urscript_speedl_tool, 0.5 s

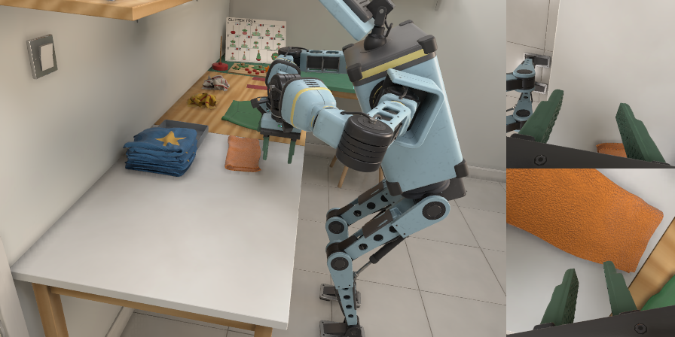R 89 594 1355, -23 95 22, -60 -31 74, 30. L 115 519 1011, 0 100 -1, -99 0 16, 61. Base. Camera 691, 4 49 87, 100 -9 0

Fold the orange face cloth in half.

speedl(in_tool([0.096, -0.054, 0.019, 0.19, -0.15, 0.57]), a=5) # right
rq_move(186) # right
speedl(in_tool([0.000, 0.000, 0.000, 0.00, 0.00, 0.00]), a=5) # left
rq_move(114) # left
set_base([0.000, 0.000, 0.000])
